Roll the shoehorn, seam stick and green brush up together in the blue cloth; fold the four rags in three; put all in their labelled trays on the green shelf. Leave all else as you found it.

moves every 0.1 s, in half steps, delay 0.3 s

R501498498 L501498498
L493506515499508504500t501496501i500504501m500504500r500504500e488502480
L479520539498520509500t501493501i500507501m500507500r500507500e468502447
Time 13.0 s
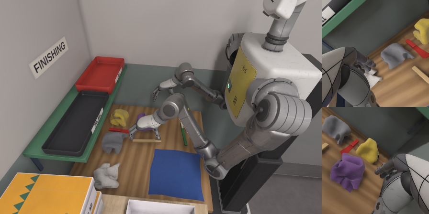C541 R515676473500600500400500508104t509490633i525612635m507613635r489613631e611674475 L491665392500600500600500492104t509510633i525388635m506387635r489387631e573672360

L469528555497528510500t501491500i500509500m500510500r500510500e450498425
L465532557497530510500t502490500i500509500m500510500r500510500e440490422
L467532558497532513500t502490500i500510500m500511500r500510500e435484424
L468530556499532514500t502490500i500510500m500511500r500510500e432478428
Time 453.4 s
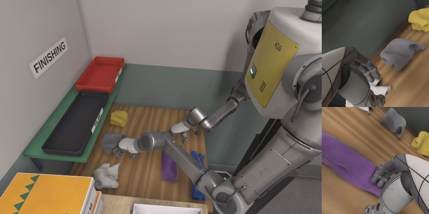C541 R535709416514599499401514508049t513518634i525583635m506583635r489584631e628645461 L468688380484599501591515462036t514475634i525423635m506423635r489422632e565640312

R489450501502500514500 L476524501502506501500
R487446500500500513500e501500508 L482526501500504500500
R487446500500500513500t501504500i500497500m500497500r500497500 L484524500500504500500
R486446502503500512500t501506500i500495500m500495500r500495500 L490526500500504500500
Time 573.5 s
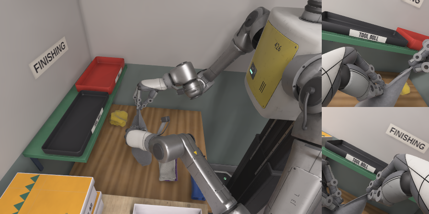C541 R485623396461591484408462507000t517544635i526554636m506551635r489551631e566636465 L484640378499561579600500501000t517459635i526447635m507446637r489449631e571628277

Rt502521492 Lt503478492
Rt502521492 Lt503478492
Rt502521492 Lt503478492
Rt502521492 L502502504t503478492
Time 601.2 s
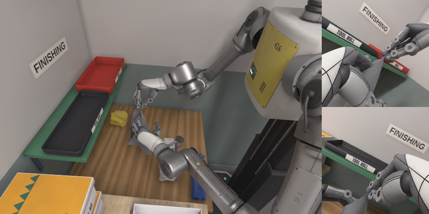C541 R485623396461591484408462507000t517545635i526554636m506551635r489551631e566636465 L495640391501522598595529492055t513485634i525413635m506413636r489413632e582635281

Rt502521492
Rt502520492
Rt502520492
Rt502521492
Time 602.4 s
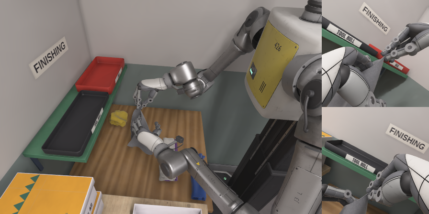C541 R485623396461591484408462507000t517545635i526554636m506551635r489551631e566636465 L495640391501522598595529492055t513485634i525413635m506413636r489413632e582635281

Rt502521492
Rt502520492
Rt502520492 Lt500498500i500501500m500501500r500501500
Rt502521492 L502504501497498498500t501494500i500504500m500505500r500504500
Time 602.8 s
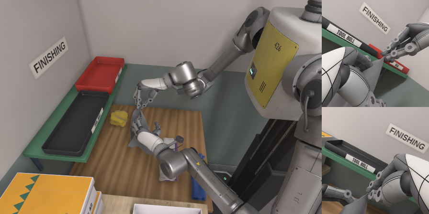C541 R485623396461591484408462507000t517545635i526554636m506551635r489551631e566636465 L495640391501522598595529492055t513485634i525413635m506413636r489413632e582635281

Rt502521492 L502510501492494494500i500505500r500505500
Rt502520492 L504512501487494490500t501495500i500505500m500505500r500505500
Rt502520492 L504514501485494490500t500500499i500501500m500501500r500505500
Rt502521492 L503514500486494492500t500495499i500503500m500502500r500506500
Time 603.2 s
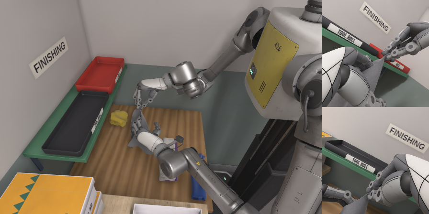C541 R485623396461591484408462507000t517545635i526554636m506551635r489551631e566636465 L494641391501523597596527493049t513481634i525416635m506417636r489415632e583635282

Rt502521492 L501514498486494492500t500499500m500502500r500501500
Rt502520492 L501514498486494489500t500497500r500502500
Rt502520492 L501514498486492489500t500502500
Rt502521492 L502516497489494491500t500498500i500503500m500502500r500501500
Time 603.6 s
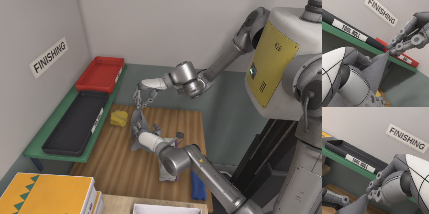C541 R485623396461591484408462507000t517545635i526554636m506551635r489551631e566636465 L495645391498532595598520495041t514477634i525420635m506420636r489422632e586637285

Rt502521492 L501518496491496493500t500496500r500503500
Rt502520492 L499520494491498493500t500501500i500501500m500501500r500501500
Rt502520492 L499520492492498494500t500501500r500499500
Rt502521492 L497522490492498494500t500501500i500501500m500501500
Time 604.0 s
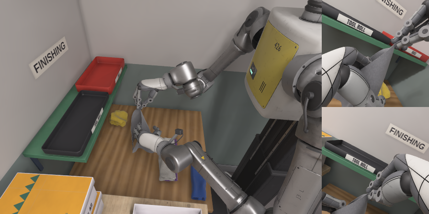C541 R485623397461591484408462507000t517545635i526554636m506551635r489551631e566636465 L494649390497541591599513498038t514476634i525422635m506422636r489423632e589639287

Rt502521492 L499522489491498493500t500499500i500501500
Rt502520492 L499520492491498493500
Rt502520492 L501516493492496494500
Rt502521492 L499512494492496494500
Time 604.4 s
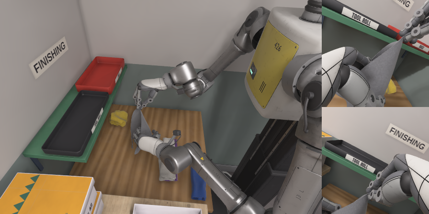C541 R485623396461591484408462507000t517545635i526554636m506551635r489551631e566636465 L494653388498545589600508499037t514476634i525423635m506423636r489423632e588638287

Rt502521492 L501508496492498491500
Rt502520492
Rt502520492 L500500500497500498500
Rt502521492 L502500501
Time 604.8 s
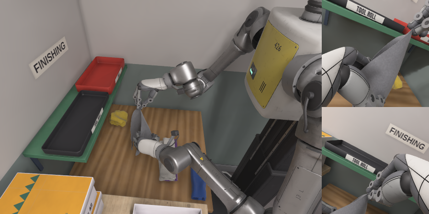C541 R485623396461591484408462507000t517545635i526554636m506551635r489551631e566636465 L493657386498551586600503501036t514476634i525424635m506424635r489423632e588638287

Rt502521492
Rt502520492
Rt502520492
Rt502521492
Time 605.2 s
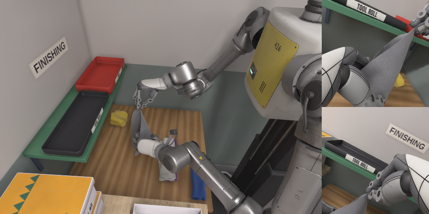C541 R485623396461591484408462507000t517545635i526554636m506551635r489551631e566636465 L493658386500553585600500501036t514476634i525424635m506424635r489423632e587638287

Rt502521492
Rt502520492
Rt502520492
Rt502521492
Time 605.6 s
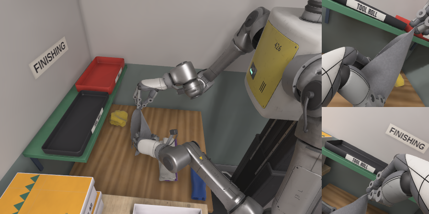C541 R485623396461591484408462507000t517545635i526554636m506551635r489551631e566636465 L493658386500553585600500501036t514476634i525424635m506424635r489423632e587638287

Rt502521492
Rt502520492
Rt502520492
Rt502521492
Rt502521492
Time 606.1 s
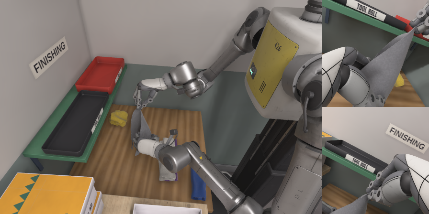C541 R485623396461591484408462507000t517545635i526554636m506551635r489551631e566636465 L493658386499553585600500501036t514476634i525424635m506424635r489423632e587638287

Rt502520492
Rt502520492 L503498500t500499500i500501500m500502500r500502500
Rt502521492 L500508490497498500500t501496500i500505500m500505500r500506500e496496492
Rt502521492 L496518479m500505500
Rt502520492 L493524474496498499500t501496500i500504500
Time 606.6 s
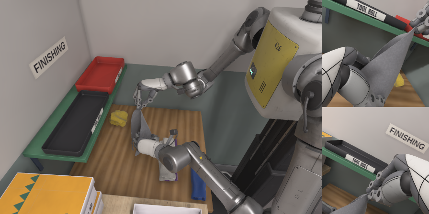C541 R485623396461591484408462507000t517545635i526554636m506551635r489551631e566636465 L493658386500553585600500501036t514476634i525424635m506424635r489423632e587638287

Rt502520492 L493524474494498501500t499500500i500501500r500502500
Rt502521492 L496522476494498501500t500494499i500504499m500502499r500505500
Rt502521492 L498520480494496501500t501487497i499508498m500504498r500506500
Rt502520492 L498514483t501484495i499509497m500505498
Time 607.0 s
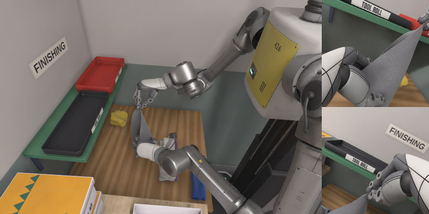C541 R485623396461591484408462507000t517545635i526554636m506551635r489551631e566636465 L492661382499555584600500502027t515472634i525429635m506429635r489428632e587637285

Rt502520492 L497512485496498499500t500489497i499506498m500504499r500503500
Rt502521492 L497510485494498501500t499499500i500501500m500502500r500502500
Rt502521492 L499508489494498501500t498505502i500498501m500500501r500502500
Rt502520492 L499506494496496499500t498506502r500502500
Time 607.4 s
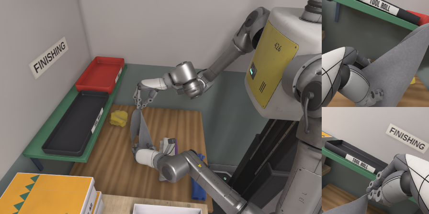C541 R485623396461591484408462507000t517545635i526554636m506551635r489551631e566636465 L491666378497557582600500504013t517463632i524435634m506432634r489434632e588637283

Rt502520492 L501502498496496499500t498505502i500498501r500502500
Rt502521492 L503500500t499504501
Rt502521492 Lt499503501i501499501
Rt502520492 Lt499503501r500501500
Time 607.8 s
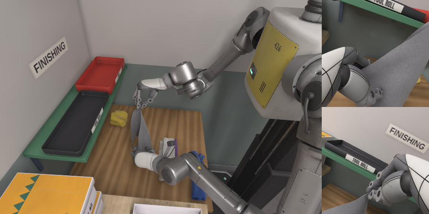C541 R485623396461591484408462507000t517545635i526554636m506551635r489551631e566636465 L490668375496560580600500506009t517461632i524437633m506434634r489437632e588637283

Rt502520492 Li500499501m500500501
Rt502521492
Rt502521492
Rt502520492 Li500501500m500501500r500501500
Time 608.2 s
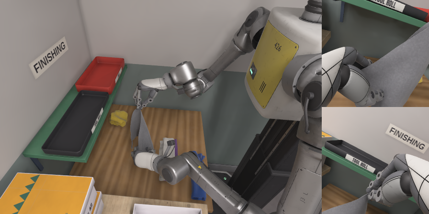C541 R485623396461591484408462507000t517545635i526554636m506551635r489551631e566636465 L490668374495561579600500507015t516465633i525435635m506434634r489438632e589637284

Rt502520492
Rt502521492
Rt502521492
Rt502520492
Rt502520492
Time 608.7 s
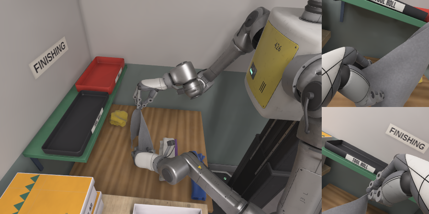C541 R485623396461591484408462507000t517545635i526554636m506551635r489551631e566636465 L490668374495561579600500507016t516467634i524435635m506434635r489439632e589637284

Rt502521492
Rt502521492
Rt502520492
Rt502520492
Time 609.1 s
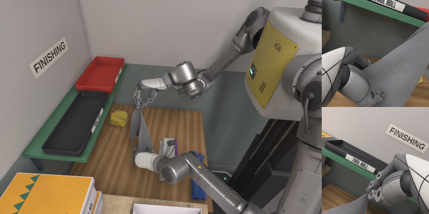C541 R485623396461591484408462507000t517545635i526554636m506551635r489551631e566636465 L490668374495561579600500507016t516467634i524435635m506435635r489440632e589637284

Rt502521492 L502496491
Rt502521492 L499496482
Rt502520492 L499496476i500497500m500497500r500492500
Rt502520492 L499496476t500503500i500494500m500495500r500493499
Rt502521492 L500496477r500493499
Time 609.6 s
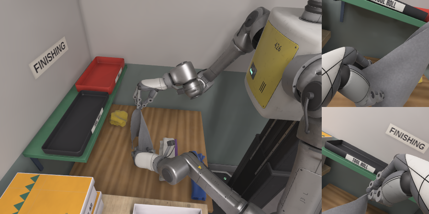C541 R485623396461591484408462507000t517545635i526554636m506551635r489551631e566636465 L490668374495561579600500507016t516467634i524435635m506435635r489440632e589637283

Rt502521492 L500496480r500495500
Rt502520492 L500496484
Rt502520492 L500496490
Rt502521492 L501496493
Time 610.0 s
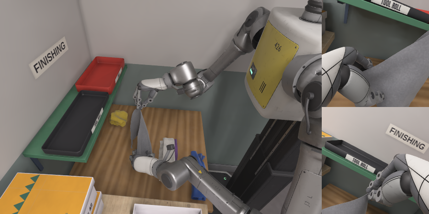C541 R485623396461591484408462507000t517545635i526554636m506551635r489551631e566636465 L489668369495561579600500507022t515469634i524430635m506430635r489433631e589634279

Rt502521492 L502498494
Rt502520492
Rt502520492
Rt502521492
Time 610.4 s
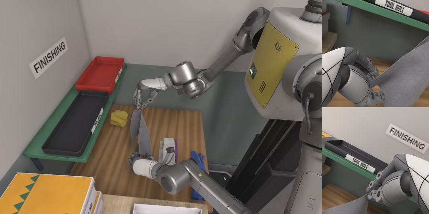C541 R485623396461591484408462507000t517545635i526554636m506551635r489551631e566636465 L489667366495561579600500507024t515469634i524429635m506430635r489429631e589633276

Rt502521492
Rt502520492
Rt502520492
Rt502521492
